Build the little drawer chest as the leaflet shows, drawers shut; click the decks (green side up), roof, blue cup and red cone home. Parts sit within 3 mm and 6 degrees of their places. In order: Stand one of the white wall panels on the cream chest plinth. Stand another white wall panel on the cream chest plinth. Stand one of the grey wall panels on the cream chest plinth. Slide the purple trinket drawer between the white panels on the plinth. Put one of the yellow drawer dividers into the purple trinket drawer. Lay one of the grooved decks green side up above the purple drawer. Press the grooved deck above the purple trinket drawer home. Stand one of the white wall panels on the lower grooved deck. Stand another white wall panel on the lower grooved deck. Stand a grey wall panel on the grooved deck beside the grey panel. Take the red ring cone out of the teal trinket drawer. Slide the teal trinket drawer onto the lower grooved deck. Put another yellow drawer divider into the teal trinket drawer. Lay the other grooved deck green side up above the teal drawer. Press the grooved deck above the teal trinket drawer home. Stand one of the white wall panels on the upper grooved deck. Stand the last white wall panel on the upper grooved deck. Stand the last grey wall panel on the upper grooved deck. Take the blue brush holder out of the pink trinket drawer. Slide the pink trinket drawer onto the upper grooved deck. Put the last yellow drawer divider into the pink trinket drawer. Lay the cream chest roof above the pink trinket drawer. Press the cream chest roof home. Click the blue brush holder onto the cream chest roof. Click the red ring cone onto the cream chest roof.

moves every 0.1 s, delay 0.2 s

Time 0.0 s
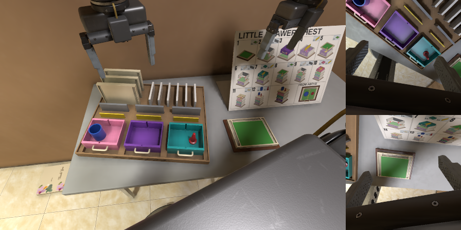C552 R575564360500600500591500542110e611487308 L471558331500600500591500542110e439477270

hold
B500500502
B500500508
B500500518
B500500527
R498499500 L498500500 B500500536
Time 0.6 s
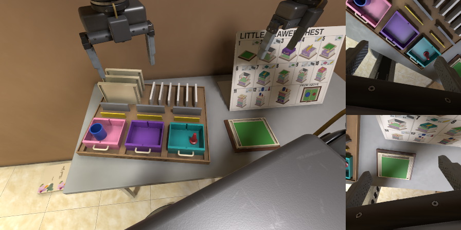C552 R575564360500600500591500542110e610487308 L471558331500600500591500542110e438477270

B500500544
R498500500 L498500499 B500500551
B500500558
R499500500 B500500565
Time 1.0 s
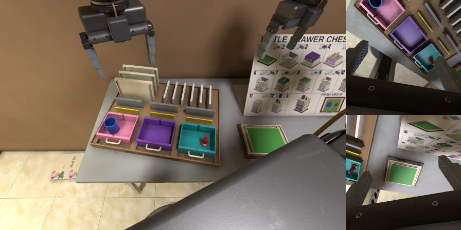C552 R575564360500600500591500542110e610487308 L471558331500600500591500542110e438477270

R498499500 B500500569
B500500574
B500500580
B500500582
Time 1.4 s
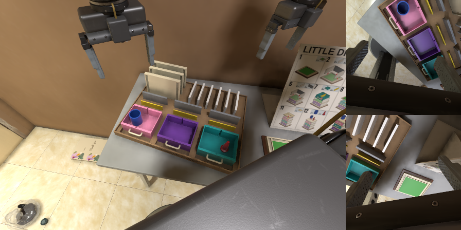C552 R574564360500600500591500542110e610487308 L471558331500600500591500542110e438477270

B500500585
R499499500 L499500499 B500500586
B500500587
B500500585
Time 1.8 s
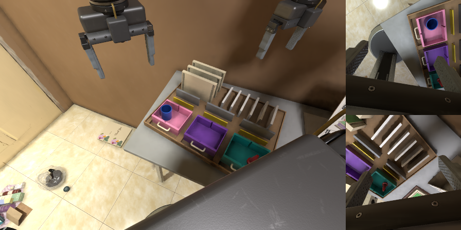C552 R574564360500600500591500542110e610487308 L471558331500600500591500542110e438477270

R500500499 B500500583
B500500581
B500500578
B500500573
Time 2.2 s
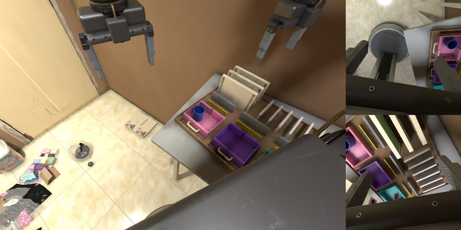C552 R574564360500600500591500542110e610487308 L470558331500600500591500542110e438477270

B500500567
B500500562
L501499500 B500500554
R501500499 B500500547
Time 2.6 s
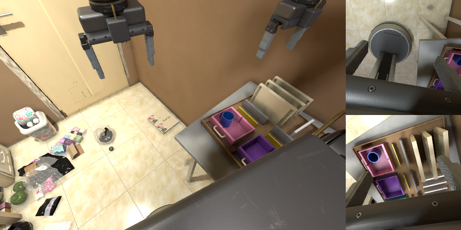C552 R574564360500600500591500542110e612487306 L471558331500600500591500542110e439477272

B500500539
R502500499 B500500531
B500500522
L501500500 B500500513
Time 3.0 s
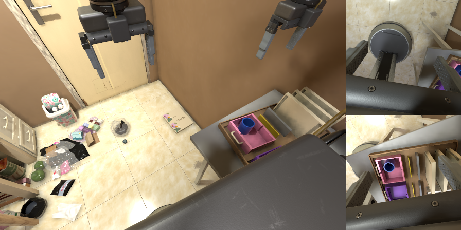C552 R575564360500600500591500542110e610487308 L471558331500600500591500542110e439477270

R501500499 B501500505
B507500501
R501500500 B518500499
L499501502 B530500499
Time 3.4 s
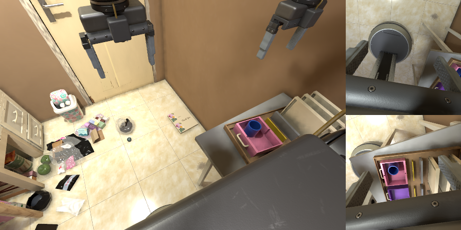C552 R575564360500600500591500542110e610488309 L471558331500600500591500542110e438477271

B541500500
B550500500
B558500500
B563500500
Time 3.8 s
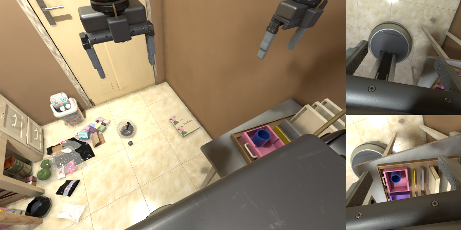C552 R575564360500600500591500542110e611488308 L471558331500600500591500542110e439477271

B567500500
B569500500
B570500500
B567500500
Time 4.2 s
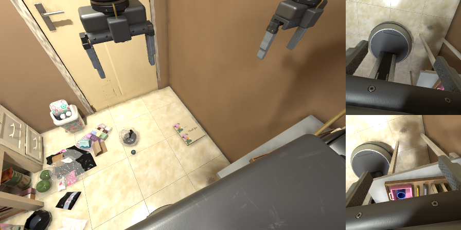C552 R575564360500600500591500542110e612488305 L471558331500600500591500542110e440477267

B562500500
B556500500
B546500500
B538500500
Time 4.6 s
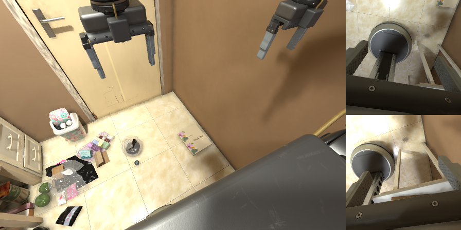C553 R575565359500600500591500542110e611487307 L471558331500600500591500542110e439477270

B527500501
B515500501
B505500499
B500500495
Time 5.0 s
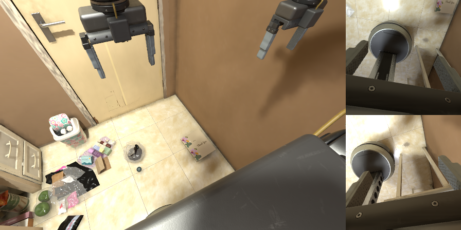C553 R575565359500600500591500542110e611487306 L471558331500600500591500542110e439477269

B499500489
B500500482
B500500476
R501501501 B500500470
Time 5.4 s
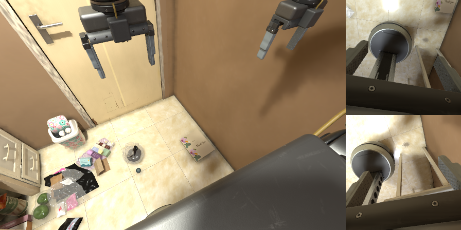C552 R575564360500600500591500542110e610487309 L471558331500600500591500542110e438477271

L501500500 B500500464
L502499498 B500500457
B500500452
B500500447
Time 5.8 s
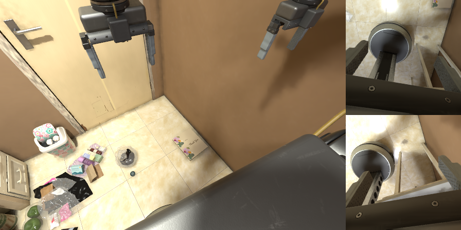C552 R575564359500600500591500542110e611488308 L471558331500600500591500542110e439477271

B500500443
B500500437
R501499499 B500500434
L501499499 B500500430
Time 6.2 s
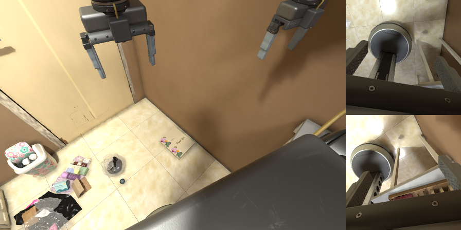C552 R575564359500600500591500542110e611488308 L471558331500600500591500542110e439477270

B500500426
R500500499 B500500422
B500500420
L500500500 B500500416
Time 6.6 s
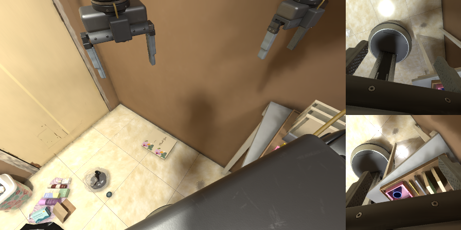C552 R575564359500600500591500542110e611488308 L471558331500600500591500542110e439477270

B500500416
B500500414
B500500413
B500500412
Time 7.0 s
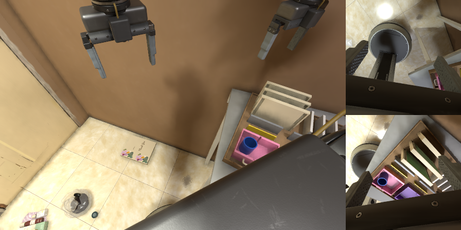C552 R575564359500600500591500542110e611488307 L471558331500600500591500542110e439477270

B500500411
B500500411
B500500412
B500500413
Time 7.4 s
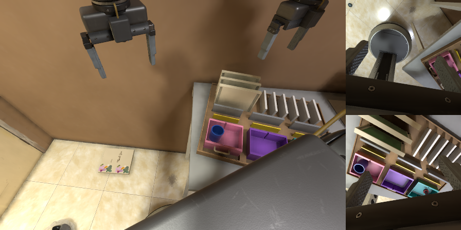C552 R575564359500600500591500542110e611488308 L471558331500600500591500542110e439477270

R500499499 B500500416
B500500416
B500500419
B500500423
